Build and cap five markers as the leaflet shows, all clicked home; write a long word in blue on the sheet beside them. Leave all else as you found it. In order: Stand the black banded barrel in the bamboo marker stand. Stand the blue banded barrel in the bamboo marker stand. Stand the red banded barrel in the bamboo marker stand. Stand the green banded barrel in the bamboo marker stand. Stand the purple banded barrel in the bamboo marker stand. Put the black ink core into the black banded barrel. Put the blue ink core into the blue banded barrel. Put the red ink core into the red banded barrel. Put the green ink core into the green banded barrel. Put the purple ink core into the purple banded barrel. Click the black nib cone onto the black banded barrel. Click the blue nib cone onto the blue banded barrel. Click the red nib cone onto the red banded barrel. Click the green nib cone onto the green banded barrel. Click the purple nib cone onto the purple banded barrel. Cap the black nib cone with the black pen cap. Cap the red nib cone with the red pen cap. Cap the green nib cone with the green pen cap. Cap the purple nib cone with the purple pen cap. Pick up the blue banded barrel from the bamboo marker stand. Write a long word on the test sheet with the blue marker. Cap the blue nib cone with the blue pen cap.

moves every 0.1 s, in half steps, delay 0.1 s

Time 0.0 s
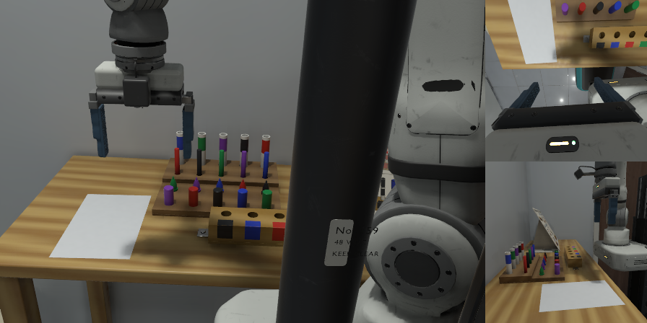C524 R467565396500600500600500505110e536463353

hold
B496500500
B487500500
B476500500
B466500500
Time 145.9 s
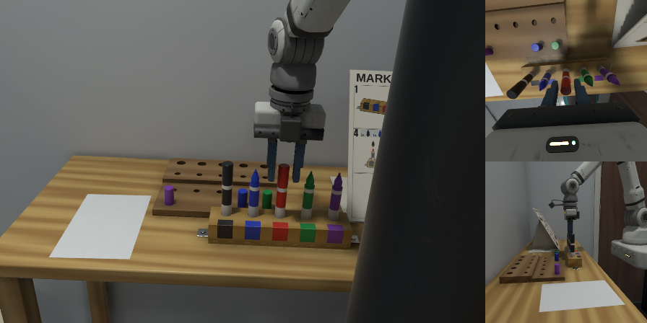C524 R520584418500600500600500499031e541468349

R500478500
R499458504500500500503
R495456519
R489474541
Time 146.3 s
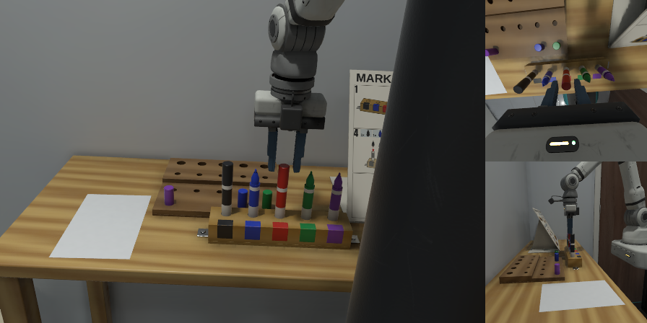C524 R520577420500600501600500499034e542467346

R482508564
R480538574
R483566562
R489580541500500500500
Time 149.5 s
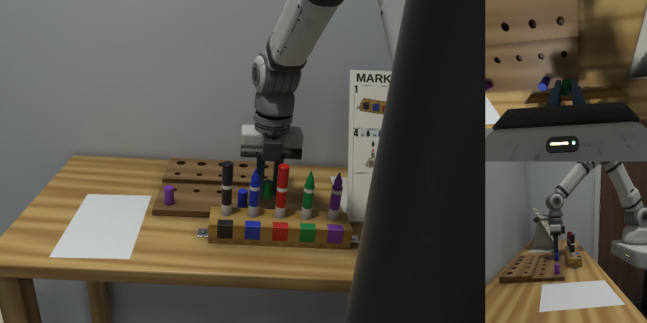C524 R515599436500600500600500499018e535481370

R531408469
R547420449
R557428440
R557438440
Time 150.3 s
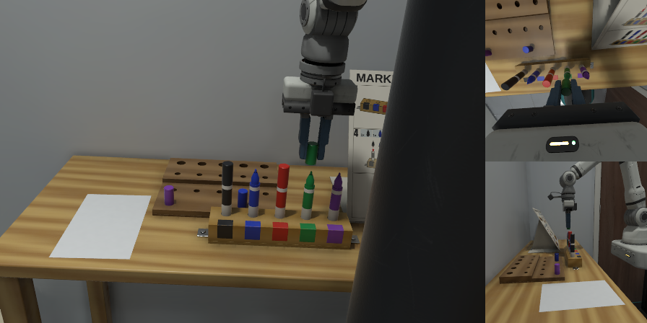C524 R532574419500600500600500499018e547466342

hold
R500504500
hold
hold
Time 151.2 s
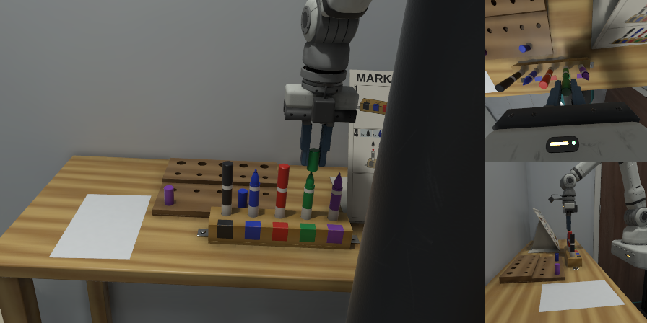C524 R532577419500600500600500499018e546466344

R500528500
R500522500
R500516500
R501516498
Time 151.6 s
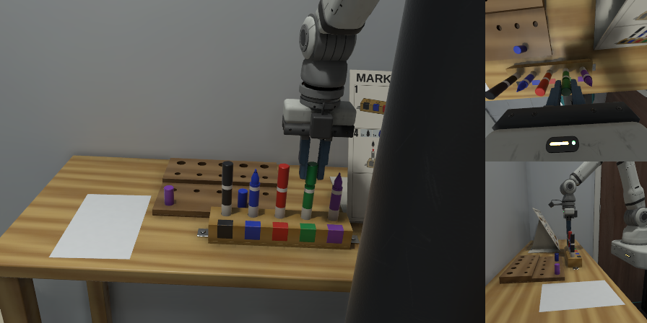C524 R532583419500600500600500499018e546467347

R500516500
R500520500
R501520498
hold
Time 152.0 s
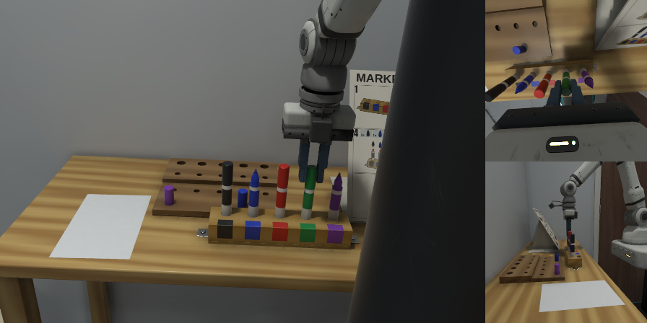C524 R532584419500600500600500499018e546468348

hold
hold
R500510500
R501500498498500499513
hold
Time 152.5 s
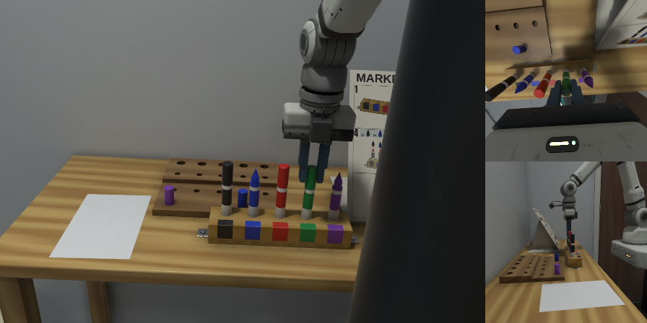C524 R532584419500600500600500499018e546468348

R500500500
hold
R500498500
hold
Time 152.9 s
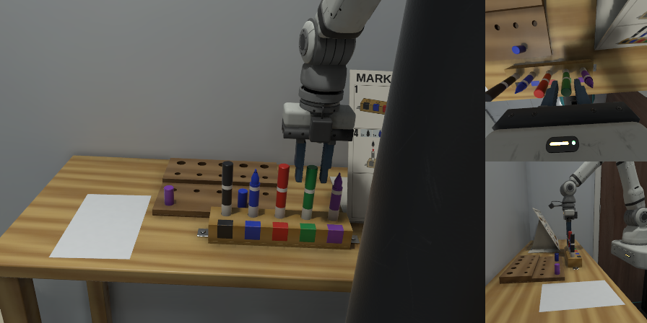C524 R532584419500600500600500499031e546468348

hold
hold
R499472502
R495446502500500500503
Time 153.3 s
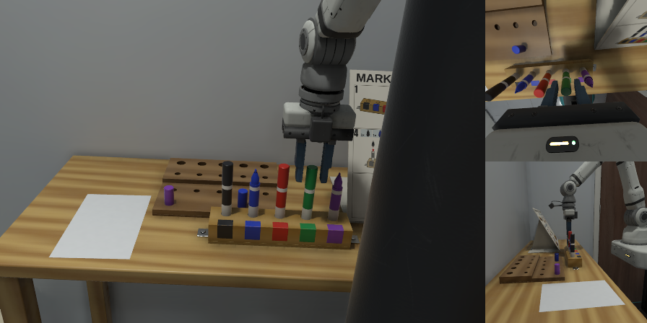C524 R532584419500600500600500499031e546468348

R477440504
R455452513
R425484523
R404516527
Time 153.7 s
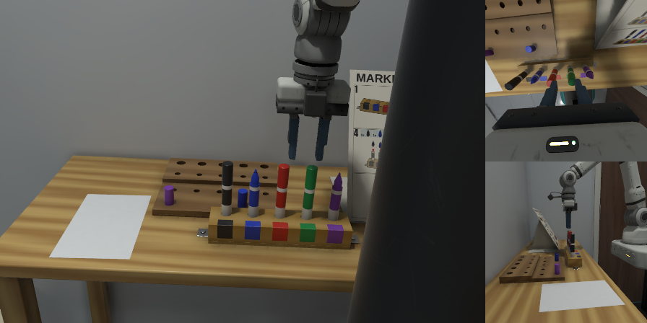C524 R527573420500600500600500499034e545466343

R392532530
R392532530
R395532528
R394532530
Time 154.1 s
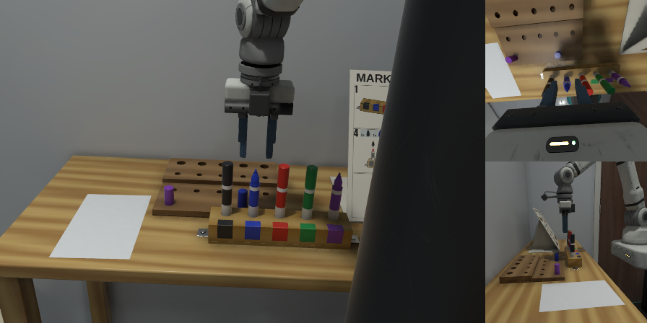C524 R505577426501600499600499499034e536471353

R392532530
R392532530
R395536528
R404542527
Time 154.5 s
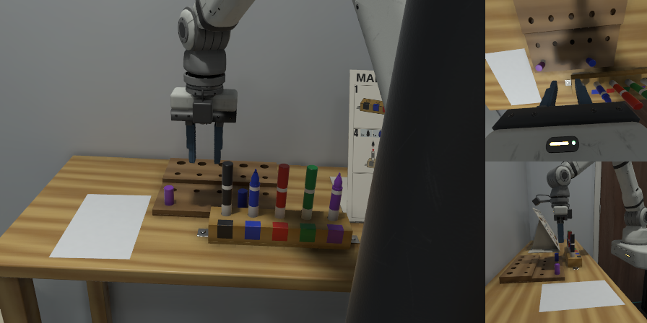C524 R482584433501600499600499499034e523480364

R435552520
R467556509
R490538503
R497518501
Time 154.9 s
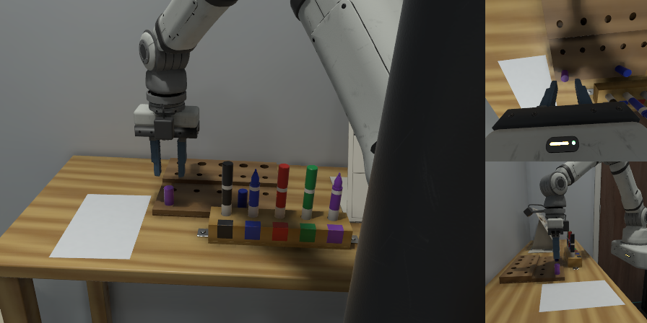C524 R467594437501600499600499499034e513490371

hold
hold
hold
R502500501
hold
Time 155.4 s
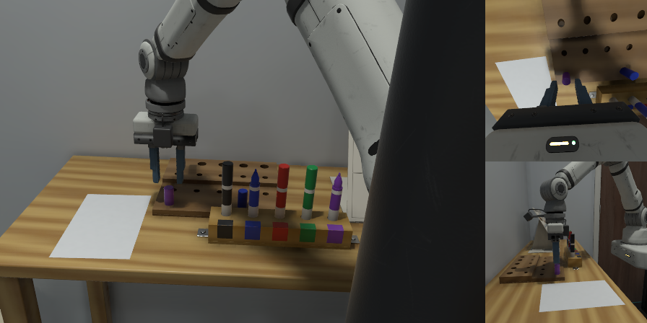C524 R467597437500600500600500499034e512491372

R500500500
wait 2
R500520500
R501538498
R501546498
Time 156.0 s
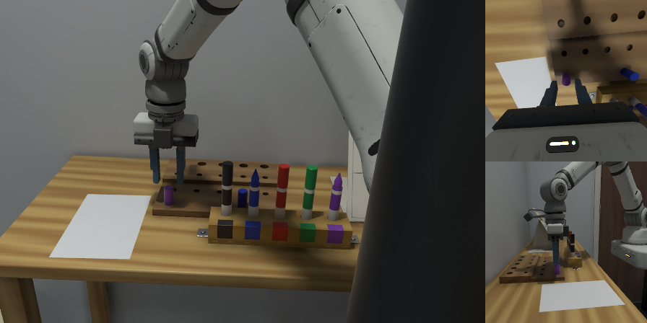C524 R467598437500600500600500499034e512491372

R501540498
R500524500
R500510500
hold
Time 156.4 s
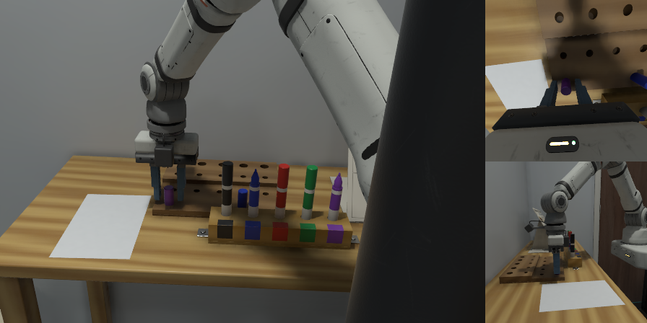C524 R467606437500600499600500499034e510494375

R500498500500500500466
R500498500
hold
hold
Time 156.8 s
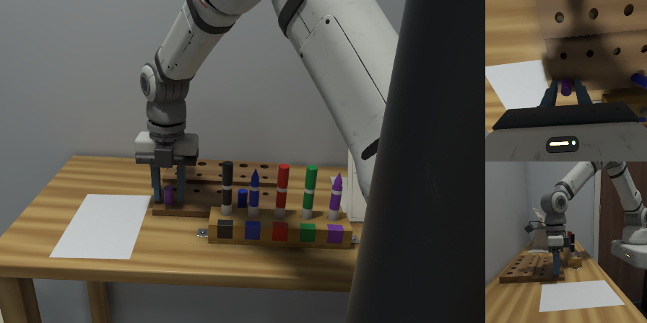C524 R467607437500600499600500499029e510495375

hold
hold
hold
hold
R500476500
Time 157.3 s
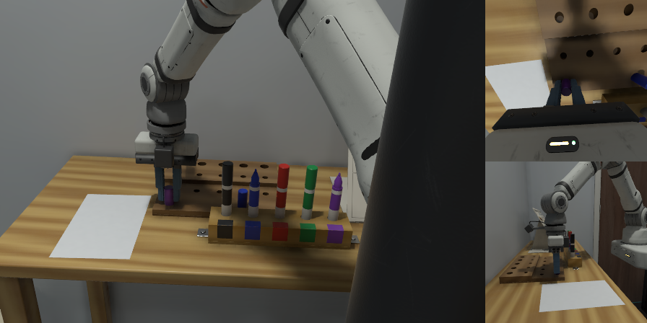C524 R467607437500600499600500499018e510495375

R503450499
R517428496
R533422493
R561434487
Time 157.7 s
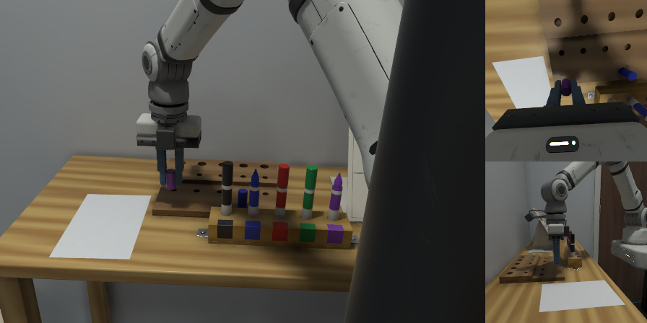C524 R469595436500600500600500499018e513490372

R584452481
R594462478
R595464476
R595464476
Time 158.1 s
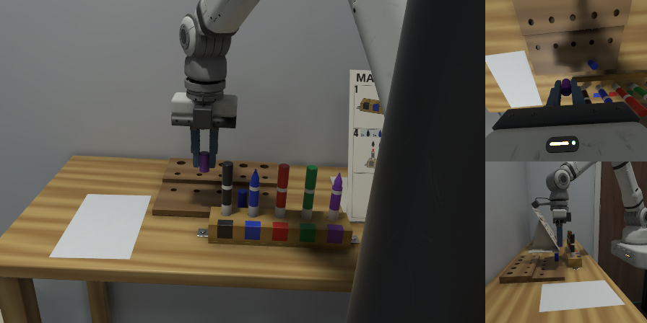C524 R487585432499600500600501499018e524480364

R596464479
R596464479
R594464478
R594462478
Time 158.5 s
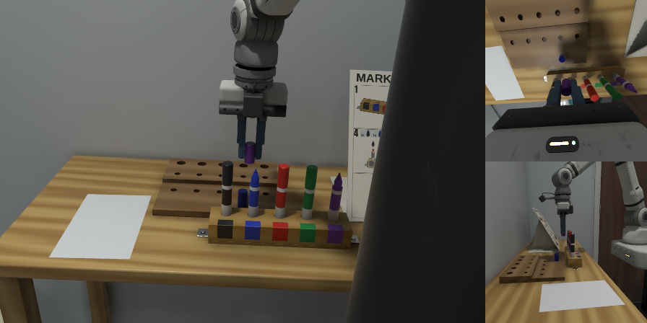C524 R510576427500600500600500499018e538470352

R594462478
R596464479
R596468479
R594480478
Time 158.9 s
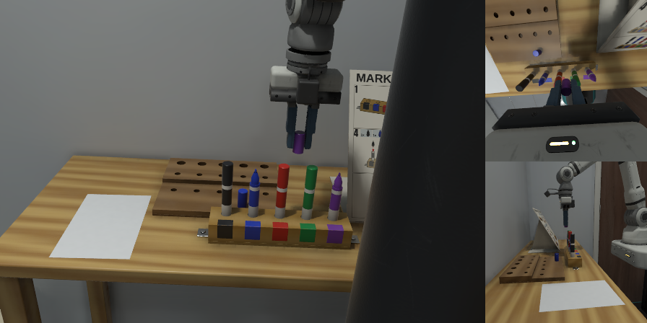C524 R529569423500600500600500499018e545467345

R587498480
R559524486
R526542495
R506534500
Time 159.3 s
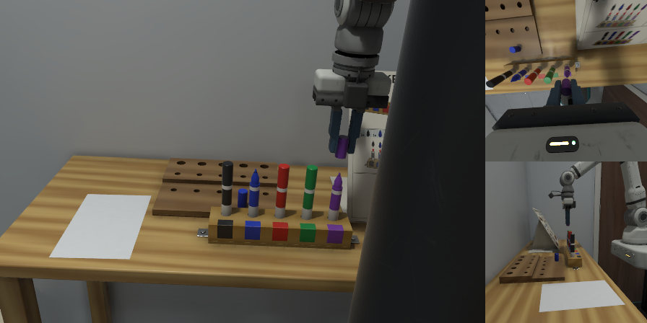C524 R544572419500600499600500499018e550465341

R500516500
R501504498
R500502500
hold
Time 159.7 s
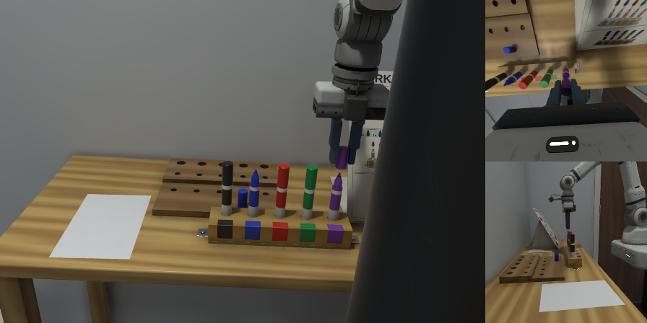C524 R544575419500600500600500499018e550465342

hold
hold
R500512500
R499524497
R499530497
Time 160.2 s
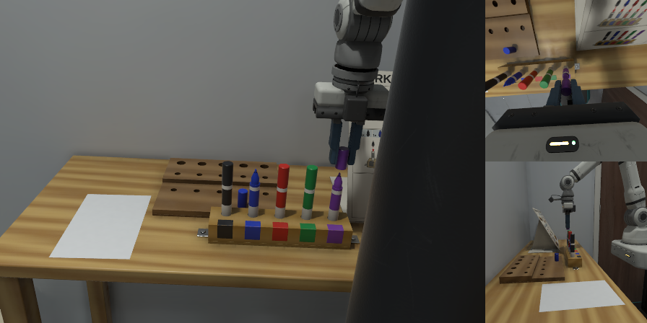C524 R544576419500600500600500499018e550466343

R501530498
R501526498
R500522500
R500518500
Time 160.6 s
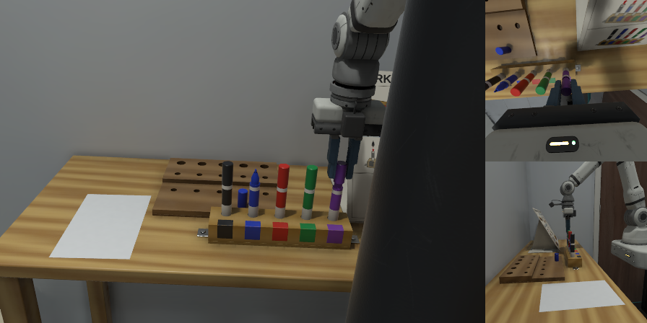C524 R544583419500600499600500499018e550467347

R500516500
R501516498
R501520498
R501520498500500500500
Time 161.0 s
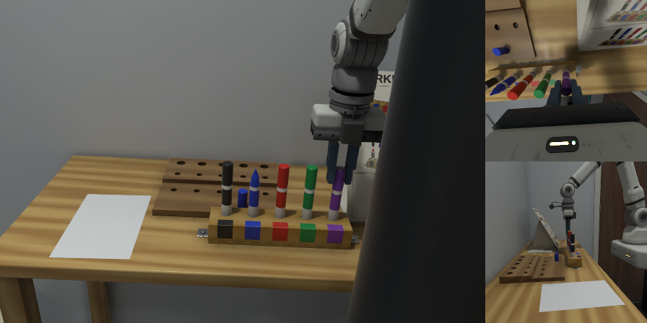C524 R544584419500600500600500499018e550467348

hold
hold
R500510500
R500502500498500499513
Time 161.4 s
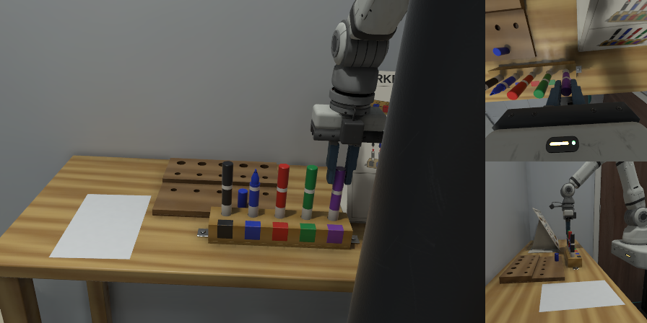C524 R544584419500600500600500499018e550467347

R501500498
R501500498
hold
hold
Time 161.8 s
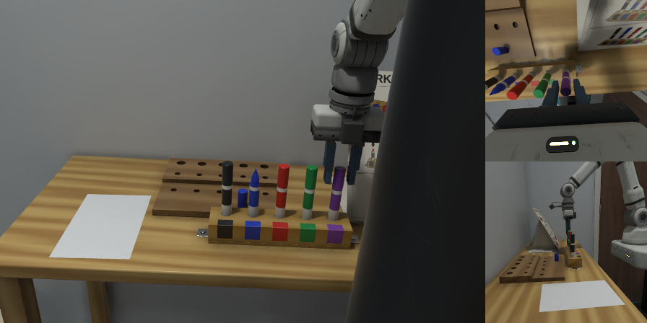C524 R544584419500600500600500499031e550467347

hold
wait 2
R500480500
R500460500
R500444500
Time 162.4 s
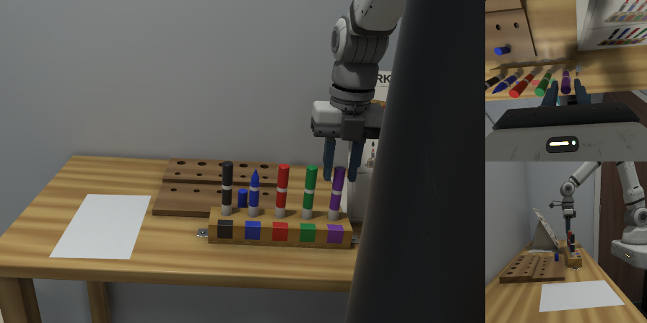C524 R544580419500600500600500499031e550466345

R499438502
R499444502
R500458500
R500478500
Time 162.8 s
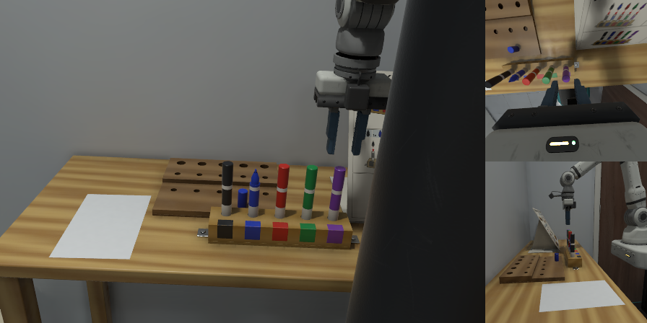C524 R544569419500600500600500499031e550465339

hold
hold
hold
B497500500
B487500500
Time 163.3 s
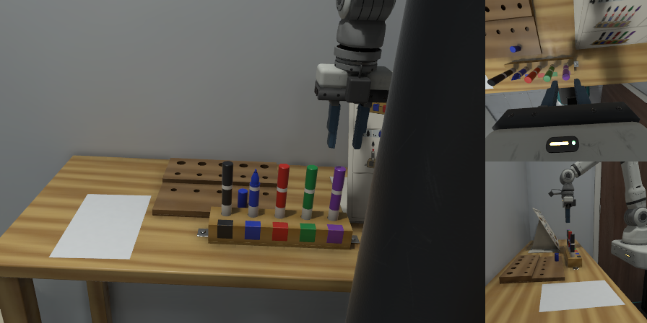C524 R544568419500600500600500499031e550464338

B474500500
B464500500
B458500501
B458500501
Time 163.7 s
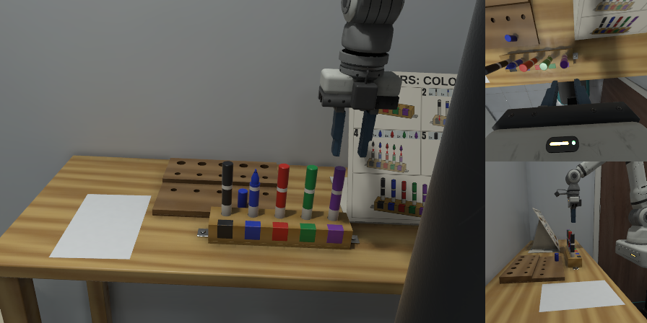C524 R545568409500600500600500499031e551464328

B463500501
B471500501
B484500501
hold
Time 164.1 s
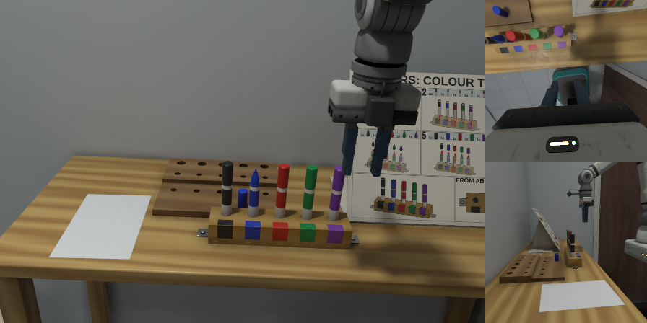C524 R545567392500600500600500499031e552464312

hold
hold
hold
hold
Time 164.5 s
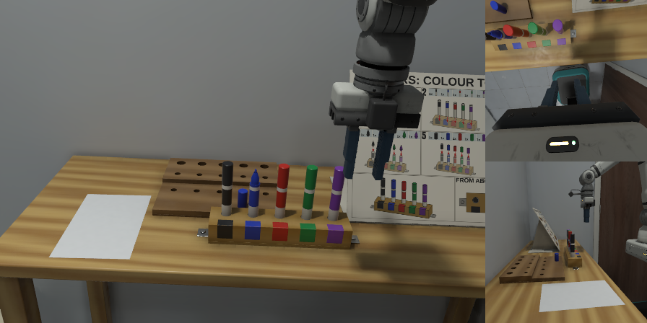C524 R545567392500600500600500499031e552464311

R496494505507500503500 B500500500
R488488508519502505500
R475502514532504510500
R464524521544506515500
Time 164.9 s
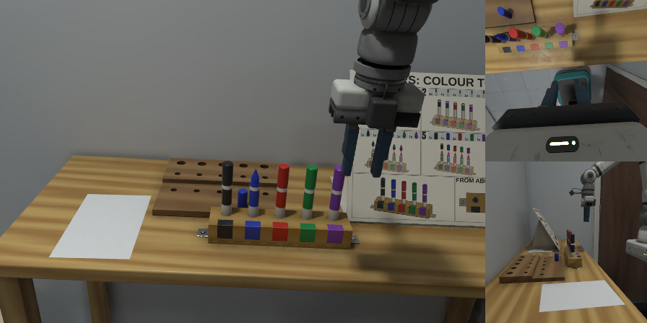C524 R544566393498600506600502499031e552464308

R458534527550506515500
R456534526551508513500
R453536527551508511500
R451536528552508509500
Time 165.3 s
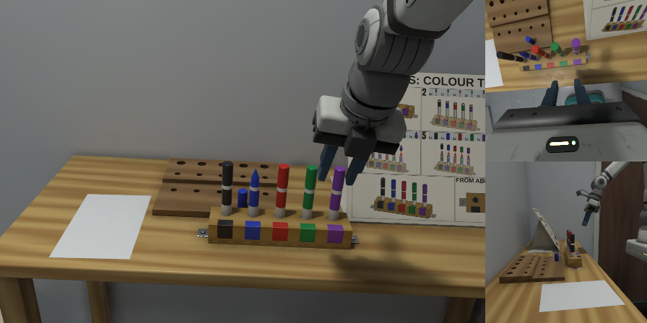C524 R536573398490591540599513497031e551462302

R449538528554508505500
R447540527553508501500
R449540528553506497500
R448538525552504492500
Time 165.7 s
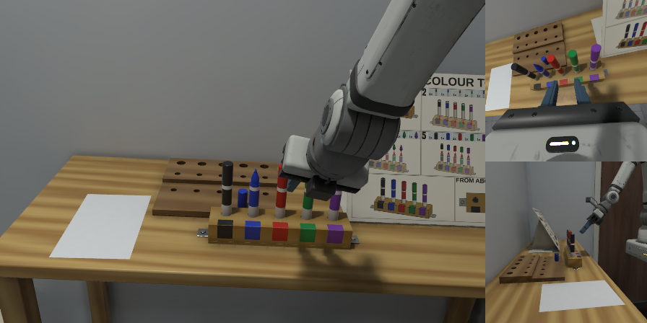C524 R525581404490569572598518497031e546465311

R450538524552504488500
R453534523553502484500
R458530520551502483500
R462528515549502484500
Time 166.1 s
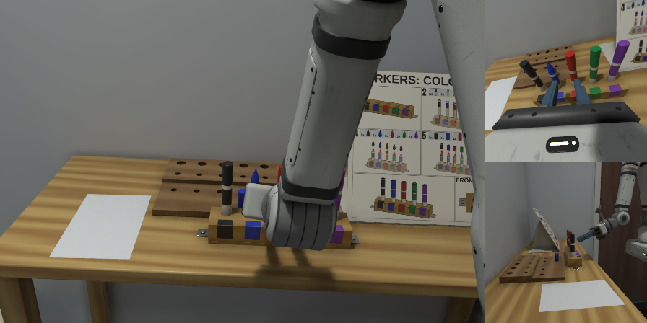C524 R513589410497533594600509500031e523482339

R470526510540502485500
R483526504528502489500
R496518500515500495500
R500512500
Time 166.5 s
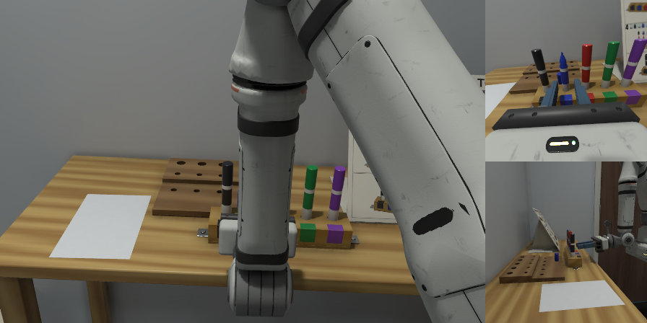C524 R508595412500509600600500500031e510498350

hold
hold
hold
R500502500
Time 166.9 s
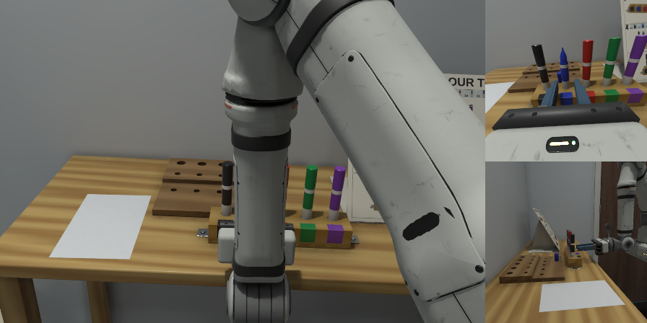C524 R508596412500508600600500500031e510499351

hold
R500500500
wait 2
R499500515
R498502527
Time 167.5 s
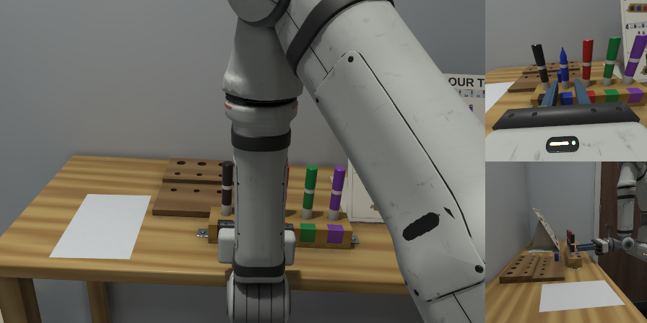C524 R508596412500508600600500500031e510499352

R498506533
R499508532
R499506530
R500506528
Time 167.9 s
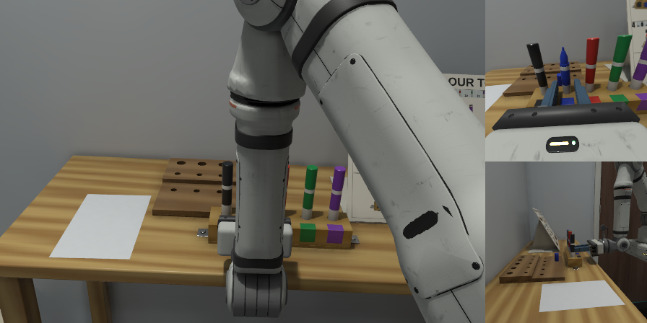C524 R508597419500508600600500500031e512500354

R500504517
hold
hold
R501500498500502500469
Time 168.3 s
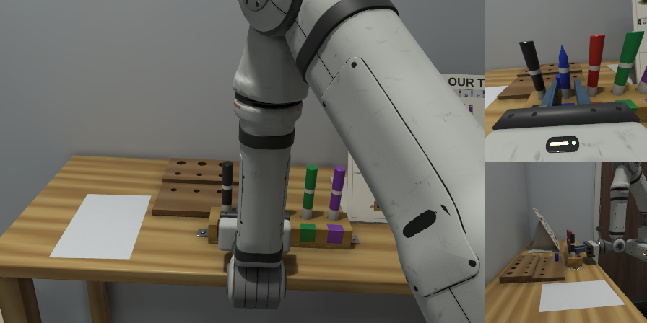C524 R508598422500508600600500500031e513501355

hold
R498500499500500500500
hold
hold
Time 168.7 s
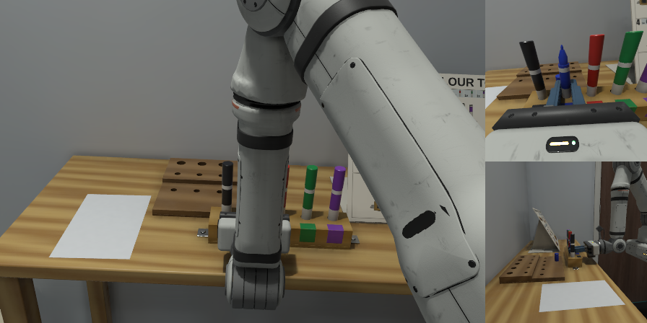C524 R508598422501508600600500499017e512501355

hold
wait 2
R500478500
R500458500
R501448498
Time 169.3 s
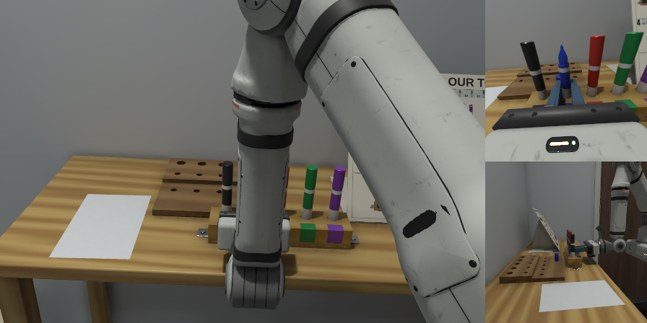C524 R507597422501508600600500499017e513500354

R500452500
R500468500
R500484500
R499494502
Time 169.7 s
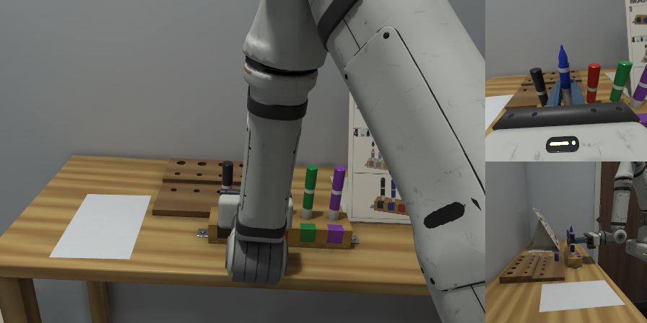C524 R508587422501508600600500499017e517492348

hold
hold
hold
hold
R501486492499500508500
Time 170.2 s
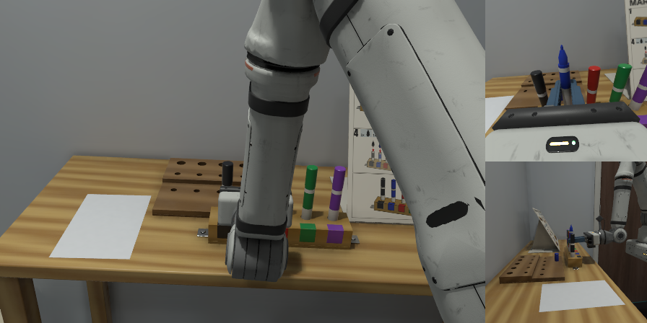C524 R507586422501508600600500499017e517491348

R499476480499502519500
R491480462498502538500
R478492451497502552500
R466498455499502559500
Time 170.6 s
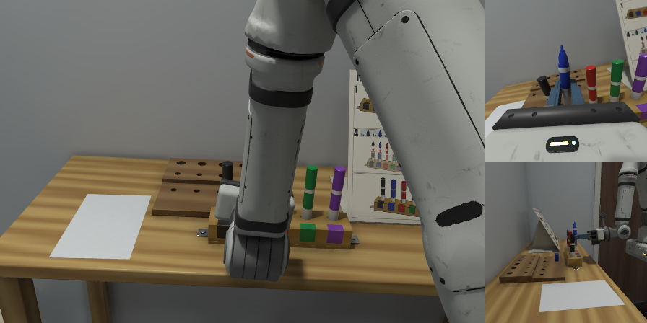C524 R506583417500509600598521498017e517487343

R456500464499502559500
R448502474501502560500
R445502481501502560500
R444504485501500560500
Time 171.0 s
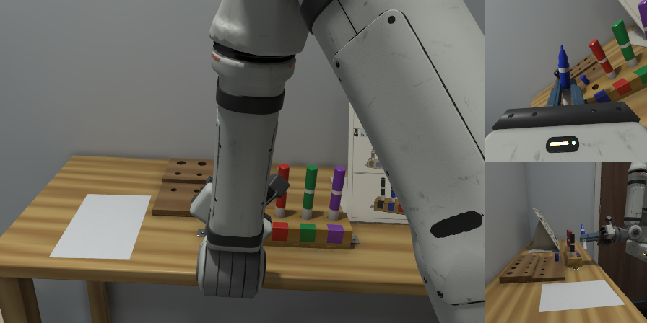C524 R496583409497509600579561497017e511487338

R445504487501500560500
R445504487501500560500
R445504487501502560500
R446504486501502560500
